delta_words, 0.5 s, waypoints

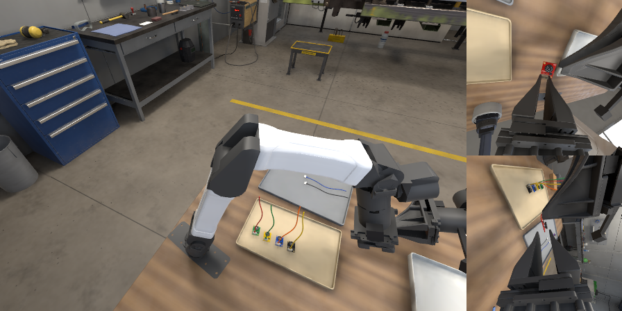R 388 505 259, -85 41 34, -34 -91 24, 19. L 345 505 251, 32 91 -26, 85 -40 -35, 12. Camera 649, 0 70 72, 100 0 0

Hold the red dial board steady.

R left 3 tipaway 0 L close 3
